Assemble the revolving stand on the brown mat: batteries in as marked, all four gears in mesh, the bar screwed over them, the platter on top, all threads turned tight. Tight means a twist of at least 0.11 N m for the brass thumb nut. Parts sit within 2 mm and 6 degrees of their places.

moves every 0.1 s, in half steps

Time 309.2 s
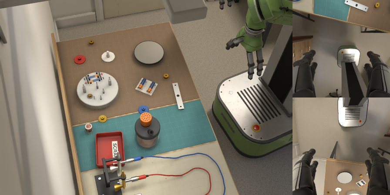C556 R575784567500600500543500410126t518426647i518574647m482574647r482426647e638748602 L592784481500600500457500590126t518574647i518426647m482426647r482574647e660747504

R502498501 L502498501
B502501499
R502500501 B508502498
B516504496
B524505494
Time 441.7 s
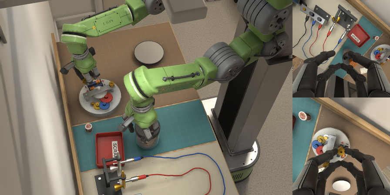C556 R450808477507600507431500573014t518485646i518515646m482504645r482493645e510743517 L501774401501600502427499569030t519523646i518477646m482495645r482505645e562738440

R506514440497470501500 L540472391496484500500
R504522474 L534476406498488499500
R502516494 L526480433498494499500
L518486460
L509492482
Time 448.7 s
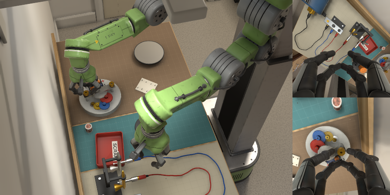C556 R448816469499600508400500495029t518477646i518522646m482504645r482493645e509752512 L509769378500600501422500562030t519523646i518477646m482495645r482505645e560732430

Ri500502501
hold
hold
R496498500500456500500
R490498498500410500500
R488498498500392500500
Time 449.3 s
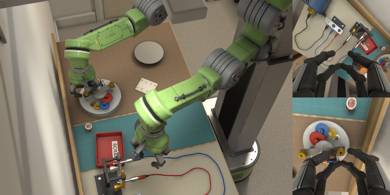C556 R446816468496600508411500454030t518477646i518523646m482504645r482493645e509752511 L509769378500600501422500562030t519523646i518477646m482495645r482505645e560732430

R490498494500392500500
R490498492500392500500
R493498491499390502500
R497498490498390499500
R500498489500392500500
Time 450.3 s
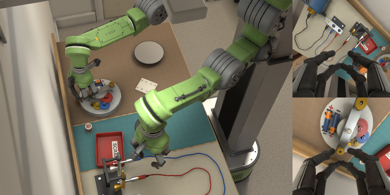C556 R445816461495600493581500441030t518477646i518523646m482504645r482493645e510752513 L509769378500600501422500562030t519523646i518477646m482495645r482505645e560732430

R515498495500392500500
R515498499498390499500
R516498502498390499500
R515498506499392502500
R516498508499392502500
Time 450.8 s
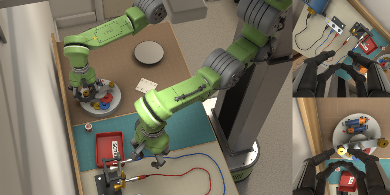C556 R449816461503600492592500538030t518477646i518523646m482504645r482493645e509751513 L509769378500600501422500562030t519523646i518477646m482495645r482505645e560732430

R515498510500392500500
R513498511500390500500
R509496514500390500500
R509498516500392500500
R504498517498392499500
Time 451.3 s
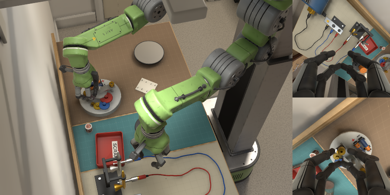C556 R452816464509600499516500599030t518477646i518523646m482504645r482493645e508748512 L509769378500600501422500562030t519523646i518477646m482495645r482505645e560732430

R504498519498392499500
R499496519500392500500
R495498517500390500500
R492498514499390502500e498494495
R492498514500394500500e501496498
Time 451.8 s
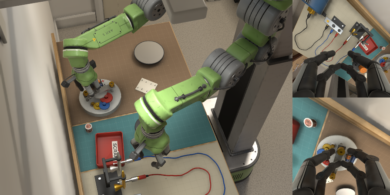C556 R450815468506600506424500565030t518477646i518523646m482504645r482493645e508745511 L509769378500600501422500562030t519523646i518477646m482495645r482505645e560732430

R492498510500404500500e499492497
R491498507500414500500
R493498506500430500500
R498498506500464500500e498484499 Le496502499
hold
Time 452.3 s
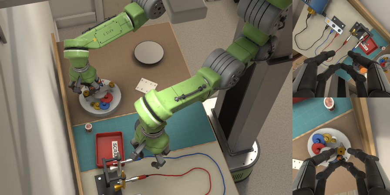C556 R448815469501600509401500512030t518477646i518523646m482504645r482493645e508743511 L509769378500600501422500562030t519523646i518477646m482495645r482505645e560732430

hold
hold
Rt500504500i500496500m500500501r500502501
Rt500505500m500501501
Ri500496500r500502501
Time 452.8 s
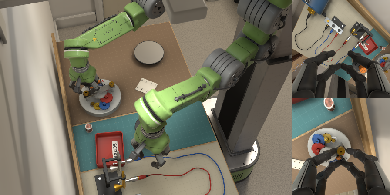C556 R448815469501600509401500512023t518481646i518520646m482506647r482493647e508742511 L509769378500600501422500562030t519523646i518477646m482495645r482505645e560732430

Rt500505500i500496500
Rt500505500i500496500
Rt500505500i500496500
Rt500499499i500496500
Rt500503499i500496499m500495498r500506498
R501500503t500509497i500489496m500488494r500513494
R504500501500506500500t500514495i500484493m500481490r500519490
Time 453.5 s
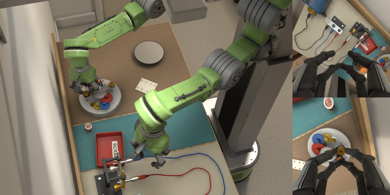C556 R448815469501600509401500513016t518484647i518516646m482507647r482494647e508742511 L509769378500600501422500562030t519523646i518477646m482495645r482505645e560732430

R508498501500544500500t500514494i500483493m500481490r500519490
R511498498500586500500m500481490
R512498496500606500500i500483493
R513498494499608502500t500512495
R510498491499608502500
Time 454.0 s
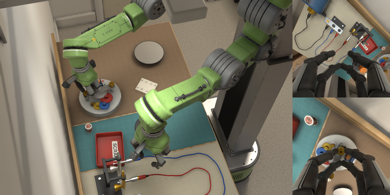C556 R451815468507600506434500575014t518486646i518515646m482506646r482495646e508744511 L509769378500600501422500562030t519523646i518477646m482495645r482505645e560732430

R508498490500608500500
R506498490500610500500
R502498488500610500500
R500498489498610499500
R497498490500608500500
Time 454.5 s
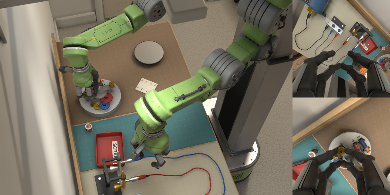C556 R452815464509600498520500598014t518486646i518515646m482506646r482495646e508748512 L509769378500600501422500562030t519523646i518477646m482495645r482505645e560732430

R495498492500608500500
R492498493500608500500
R491498495500610500500
R489498496500610500500
R489498500500610500500
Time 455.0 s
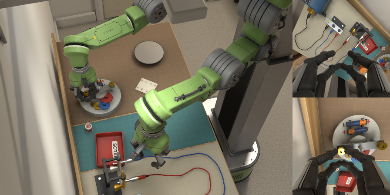C556 R449815461502600491597500524014t518486646i518515646m482506646r482495646e509750513 L509769378500600501422500562030t519523646i518477646m482495645r482505645e560732430

R489498502500608500500
R489498506500608500500
R488498508500608500500
R491498512500610500500
R493496512500610500500
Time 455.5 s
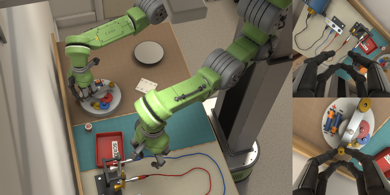C556 R445815462494600493572500430014t518486646i518515646m482506646r482495646e510752513 L509769378500600501422500562030t519523646i518477646m482495645r482505645e560732430

R494498515500610500500
R496498516500608500500
R501496515500608500500
R502498516500610500500
R505498515500610500500
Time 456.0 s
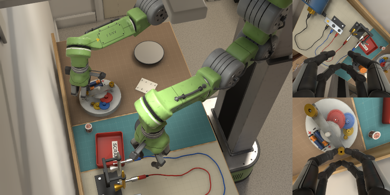C556 R444816466491600502478500403014t518486646i518515646m482506646r482495646e510752513 L509769379500600501422500562030t519523646i518477646m482495645r482505645e560732430

R509496514500610500500
R510496513500608500500
R513498511500608500500i499483493
R513498510500610500500i499483493
R515496506500602500500i499483493e494500498
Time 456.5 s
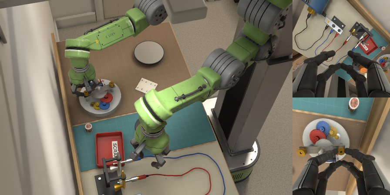C556 R446816469497600508405500468014t518486646i518515646m482506646r482495646e509751512 L509769378500600501422500562030t519523646i518477646m482495645r482505645e560732430

R509496504500564500500i499483493e496502499
Ri498483493e496500499
R501498503t501511496i498486494m500484492r500516492
Rt501512495i498484493m500482491r500518491
Rt500495499i500503499m500481490r500519490
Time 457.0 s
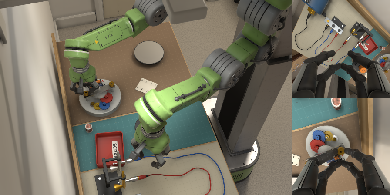C556 R448816469500600509400500496014t518485647i518515646m482506646r482495646e509752511 L509769378500600501422500562030t519523646i518477646m482495645r482505645e560732430

Rt499496498
Rt499496498i500503499
Rt499494499i500504499
R503498503t500495501i500506501
Rt501497502
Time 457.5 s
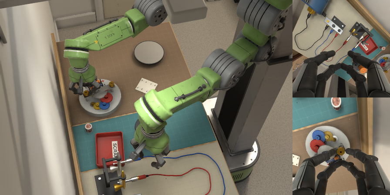C556 R447815469500600509400500496024t517479645i518519645m482506646r482495646e509752511 L509769378500600501422500562030t519523646i518477646m482495645r482505645e560733430

Ri500503502
hold
hold
hold
R496498500500456500500
R489498500498410499500
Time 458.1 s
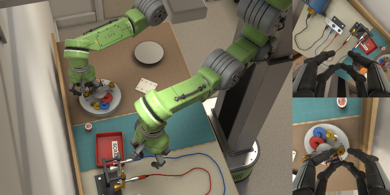C556 R446815469498600509404500473030t518477646i518523647m482506646r482495646e509752511 L509769378500600501422500562030t519523646i518477646m482495645r482505645e560733430

R490498498498392499500
R489498496499392502500
R490498492499392502500
R495500490500392500500
R498498489500392500500
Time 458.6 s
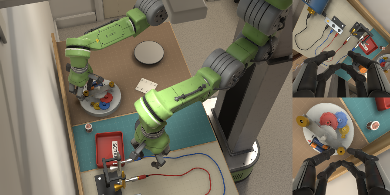C556 R444815466492600502472500404030t518477646i518523647m482506646r482495646e510753512 L509769378500600501422500562030t519523646i518477646m482495645r482505645e560733430

R501498487500392500500
R502498488500392500500
R504498489497392501500
R508498490498390499500
R510496491500390500500
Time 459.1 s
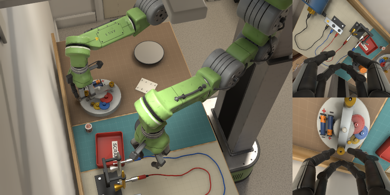C556 R444815462493600495559500419030t518477646i518523647m482506646r482495646e510753513 L509769378500600501422500562030t519523646i518477646m482495645r482505645e560733430

R513498494499392502500
R517498496497392501500
R517498500500392500500
R516498502500390500500
R516498504500390500500
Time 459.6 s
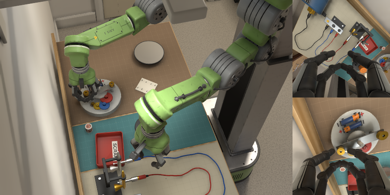C556 R449816461502600491598500518030t518477646i518523647m482506646r482495646e510751513 L509769378500600501422500562030t519523646i518477646m482495645r482505645e560733430

R514498508500392500500e494494498
R513498510499392502500
R514500514500392500500
R511498515500390500500
R509496516498390499500
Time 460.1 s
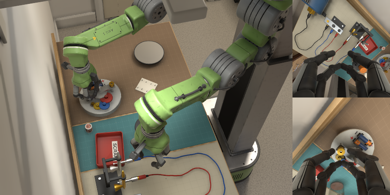C556 R451815463508600496545500589030t518477646i518523647m482506646r482495646e509749512 L509769378500600501422500562030t519523646i518477646m482495645r482505645e560733430

R506498517498392499500
R502498518500392500500
R498498516500392500500
R496498516499390502500
R493500517499390502500
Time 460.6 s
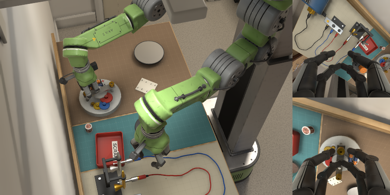C556 R451816468507600505439500579030t518477646i518523647m482506646r482495646e508746512 L509769378500600501422500562030t519523646i518477646m482495645r482505645e560733430

R492500514500392500500
R492498510500400500500
R491496507500408500500
R493498506500432500500
R497498503499468502500
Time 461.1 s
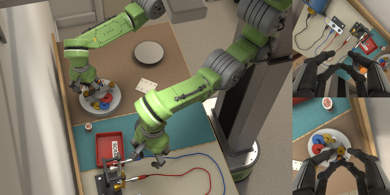C556 R448815470502600509401500516030t518477646i518523647m482506646r482495646e508744511 L509769378500600501422500562030t519523646i518477646m482495645r482505645e560733430

hold
R503498503
hold
hold
Rt500505500i500495500m500498500r500501500
Rm500499500r500499500
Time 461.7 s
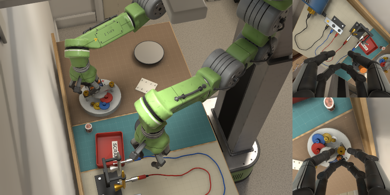C556 R448815470501600508401500513028t518478646i518522647m482506647r482495647e509744512 L509769378500600501422500562030t519523646i518477646m482495645r482505645e560733430

Rt500505500i500495500m500499500
Rt500505500i500495500
Rt500505500i500495500
Rt500505500i500495500r500502499
Rt500502499i500496498m500496498r500504498
Rt500506497i500489496m500489495r500511495
Rt500511495i500483492m500483491r500517491
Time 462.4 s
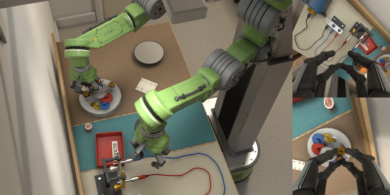C556 R448815470501600508401500513015t518485647i518516647m482506647r482494647e509744512 L509769378500600501422500562030t519523646i518477646m482495645r482505645e560733430

R501498503500508500500t500512495i500481492m500481490r500519490
R506498500500544500500t500512495
R513498499500586500500i500483493
R515498495500606500500
R514498492498608499500
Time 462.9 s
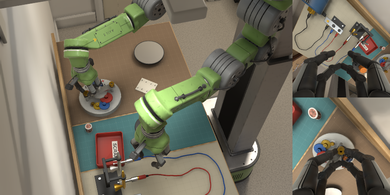C556 R450816469505600507421500561013t518485646i518515646m482505646r482494646e508745511 L509769378500600501422500562030t519523646i518477646m482495645r482505645e560733430

R510498491498608499500
R508498490500610500500
R504498489500610500500
R502498488500610500500
R498496489500608500500
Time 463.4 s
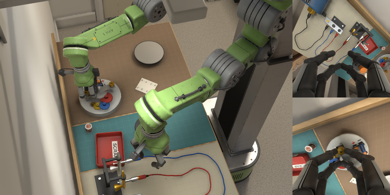C556 R452816465509600499511500599013t518485646i518515646m482505646r482494646e509748512 L509769378500600501422500562030t519523646i518477646m482495645r482505645e560733430

R495498490500608500500
R493498491500610500500
R491496495500610500500
R489498496500608500500
R488498498500610500500
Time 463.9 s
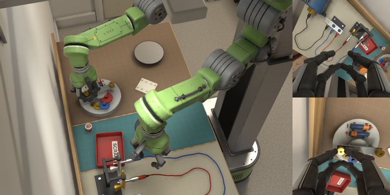C556 R450816462505600492586500552013t518485646i518514646m482505646r482494646e509752513 L509769378500600501422500562030t519523646i518477646m482495645r482505645e560733430

R487496501500610500500
R487498506500608500500
R488498508500608500500
R489498511500610500500
R490498513501610498500
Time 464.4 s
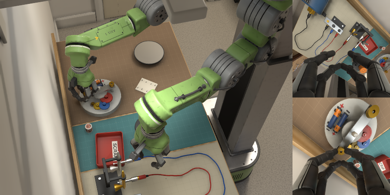C556 R445816462495600492584500445013t518485646i518515646m482505646r482494646e510754514 L509769378500600501422500562030t519523646i518477646m482495645r482505645e560733430

R492498514503610499500
R495498517503608499500
R497498518500608500500
R502498518500610500500
R504498519500610500500
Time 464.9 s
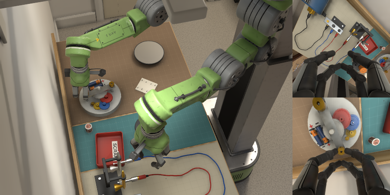C556 R443816465491600500497500400013t518486646i518515646m482505646r482494646e510754513 L509769378500600501422500562030t519523646i518477646m482495645r482505645e560733430

R506498517500610500500
R509498516501608498500
R512498513501608498500
R513496511500604500500
R512496509500582500500
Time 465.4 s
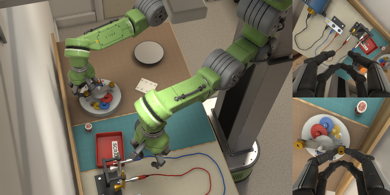C556 R445816469495600507419500442013t518486646i518515646m482505646r482494646e510753512 L509769378500600501422500562030t519523646i518477646m482495645r482505645e560733430

R510498506500558500500
R509498504500546500500
R507496503500542500500
R507496503500540500500
R505496504500524500500
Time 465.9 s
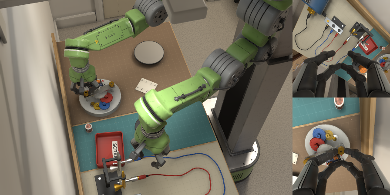C556 R447816470499600508400500490013t518486646i518515646m482505646r482494646e509753512 L509769378500600501422500562030t519523646i518477646m482495645r482505645e560733430

R503496503500508500500
hold
hold
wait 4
Rt500495499i500503499
Rt500496499
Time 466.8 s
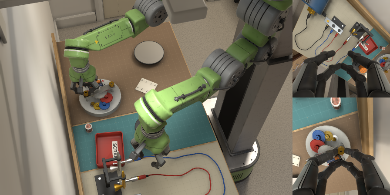C556 R448816470500600509400500497013t518486646i518515646m482505646r482494646e509753512 L509769378500600501422500562030t519523646i518477646m482495645r482505645e560733430

Rt500496498i500503499
Rt500494500i500504500
Ri500505501
Rt500496502
Ri500503501
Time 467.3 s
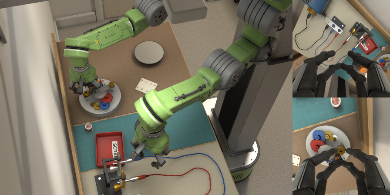C556 R448815470500600509400500497028t518477646i518521646m482505646r482494646e509753512 L509769378500600501422500562030t519523646i518477646m482495645r482505645e560733430

Rt500500501
hold
hold
R496498500500454500500
R489498500500410500500
R488498498498392499500
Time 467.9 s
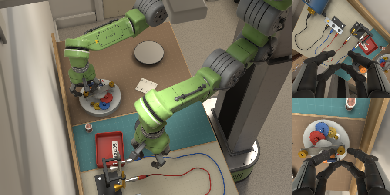C556 R446815469497600508410500456029t518477647i518522647m482505646r482494646e509753512 L509769378500600501422500562030t519523646i518477646m482495645r482505645e560733430

R490498494498392499500
R492498493499392502500
R494498489499390502500
R496498488500390500500
R500498489500392500500
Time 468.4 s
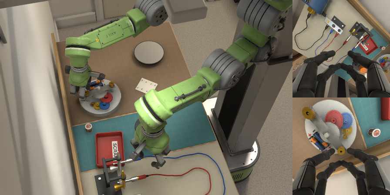C556 R443815466492600501491500400029t518477647i518522647m482505646r482494646e510753512 L509769378500600501422500562030t519523646i518477646m482495645r482505645e560733430

R502498488499392502500
R506498490498392499500
R508498490498390499500
R510498491499392502500
R514498492499392502500
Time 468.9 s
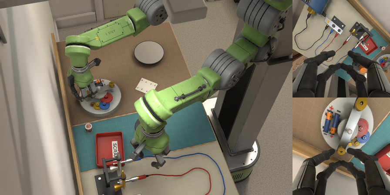C556 R445815462494600493580500440029t518477647i518522647m482505646r482494646e510753513 L509769378500600501422500562030t519523646i518477646m482495645r482505645e560733430

R515498495500390500500
R515498499500390500500
R517496500498392499500
R517500505498392499500
R514498508499392502500
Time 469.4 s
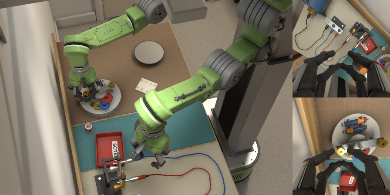C556 R449815461504600492593500537029t518477647i518522647m482505646r482494646e509751513 L509769378500600501422500562030t519523646i518477646m482495645r482505645e560733430

R515498510499390502500
R515498512500390500500
R511500515500392500500
R507498516500392500500
R504498517500390500500
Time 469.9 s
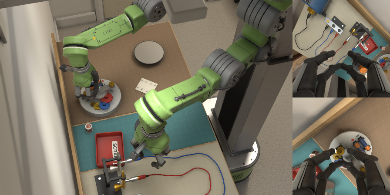C556 R452815465509600499517500598029t518477647i518522647m482505646r482494646e508748512 L509769378500600501422500562030t519523646i518477646m482495645r482505645e560733430

R502498516500390500500
R500498517499392502500
R497498518498392499500
R493498517500390500500
R490496513499390502500
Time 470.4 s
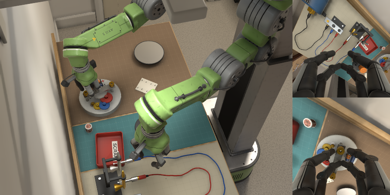C556 R451815469506600506425500566029t518477647i518522647m482505646r482494646e508745511 L509769378500600501422500562030t519523646i518477646m482495645r482505645e560733430

R489498511500392500500
R488498508500400500500
R493498506500436500500
R500498504500476500500
hold
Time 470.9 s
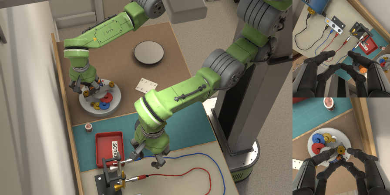C556 R448815470502600509401500513029t518477647i518522647m482505646r482494646e508743511 L509769378500600501422500562030t519523646i518477646m482495645r482505645e560733430

hold
Rt500503500i500497500m500499501r500502501
Rt500505500i500495500m500500501r500501501
Rt500505500i500495500r500501500
Rt500505500i500495500
Rt500505500i500495500m500498499
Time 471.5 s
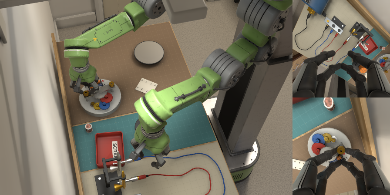C556 R448815470501600509401500513018t518483647i518517647m482507648r482493647e508743511 L509769378500600501422500562030t519523646i518477646m482495645r482505645e560733430

Rt500505500i500495500
Rt500502499i500496499m500495498r500504498
R501500503t500506497i500490496m500488495r500511495
Rt500511495i500483492m500481491r500518491
R504498501500508500500t500513494i500481491m500480489r500520489
R509498499500546500500i500482492m500480489r500520490
